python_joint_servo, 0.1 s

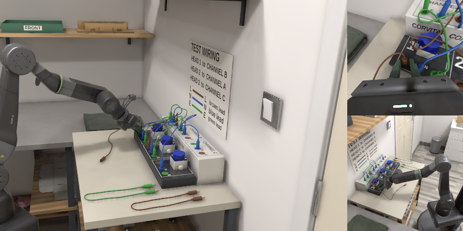R joints 15 25 86 12 25 162, 635 -204 53, 70 -10 -70, -11 -99 3, 24. Torso joints 257. Base. Camera -481 -1269 636, 75 59 -31, 63 -78 4
arm.servo_j([0.267, 0.436, 1.497, 0.209, 0.430, 2.821])
arm.gripper.move(0.024)
torso.move(0.257)
base.move(0.000, 0.000, 0.000)

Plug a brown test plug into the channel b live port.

arm.servo_j([0.267, 0.433, 1.499, 0.204, 0.433, 2.826])
